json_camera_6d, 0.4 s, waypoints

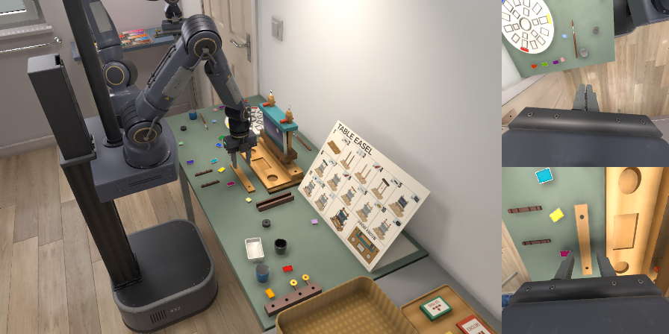R -34 -15 1377, 4 78 62, 91 -28 30, 43. L -311 -516 1624, 5 78 62, -99 14 -9, 2. Base. Camera 911, -4 -79 -62
{"right": {"position": [-0.034, -0.015, 1.377], "rotation": [-0.406, -0.556, 0.726, 0.913, -0.279, 0.297], "gripper": 0.043}, "left": {"position": [-0.311, -0.516, 1.624], "rotation": [0.159, 0.606, -0.780, -0.986, 0.137, -0.094], "gripper": 0.002}, "base": [0.000, 0.000, 0.000]}

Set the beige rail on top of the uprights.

{"right": {"position": [-0.034, 0.034, 1.415], "rotation": [-0.409, -0.549, 0.729, 0.912, -0.276, 0.304], "gripper": 0.043}, "left": {"position": [-0.310, -0.516, 1.624], "rotation": [0.159, 0.606, -0.780, -0.986, 0.137, -0.094], "gripper": 0.006}, "base": [0.000, 0.000, 0.000]}
